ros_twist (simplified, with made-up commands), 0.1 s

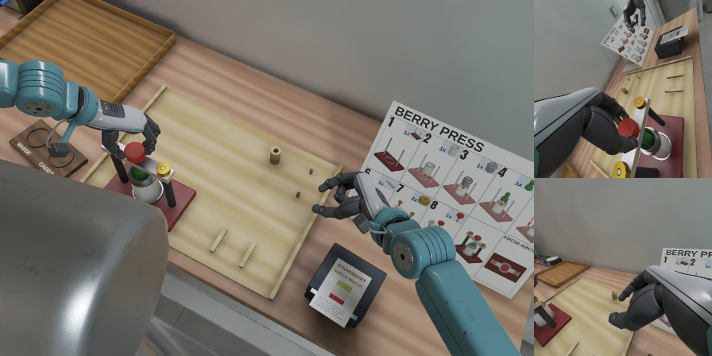R 468 -101 225, -15 73 -67, 98 19 0, 15, tips 15 25 125, 15 68 126, 7 44 74. L 393 262 192, 0 0 -100, -77 64 0, 33, tips 15 -22 125, 21 -70 126, 4 -70 125. Camera 50 -179 960, 47 21 -86, 49 -87 5

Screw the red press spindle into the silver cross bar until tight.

right_twist: {linear: {x: 0.000, y: 0.000, z: 0.000}, angular: {x: 0.00, y: 0.00, z: 0.00}}
right_gripper: {position: 0.016}
right_thumb: {thumb_x: 0.000, thumb_y: 0.000, thumb_z: 0.000}
right_index: {index_x: 0.000, index_y: 0.000, index_z: 0.000}
right_middle: {middle_x: 0.000, middle_y: 0.000, middle_z: 0.000}
left_twist: {linear: {x: -0.001, y: -0.004, z: -0.004}, angular: {x: 0.00, y: 0.00, z: -0.44}}
left_gripper: {position: 0.018}
left_thumb: {thumb_x: 0.000, thumb_y: 0.000, thumb_z: 0.000}
left_index: {index_x: 0.000, index_y: 0.000, index_z: 0.000}
left_middle: {middle_x: 0.000, middle_y: 0.000, middle_z: 0.000}
